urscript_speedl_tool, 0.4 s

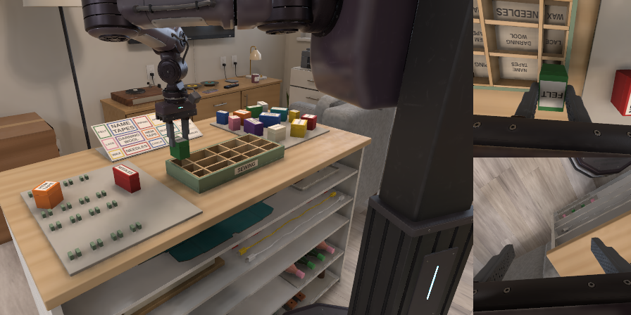R 552 299 1109, 0 100 0, -95 0 -31, 110. L -173 351 901, 0 100 -1, -74 0 -67, 36. Base. Camera 467, 0 41 91, 100 0 0

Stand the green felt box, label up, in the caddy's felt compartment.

speedl(in_tool([0.001, 0.000, 0.000, 0.00, 0.00, 0.00]), a=5) # right
rq_move(0) # right
speedl(in_tool([-0.002, -0.003, 0.010, 0.00, 0.00, -0.01]), a=5) # left
rq_move(178) # left
set_base([0.000, 0.000, 0.000])
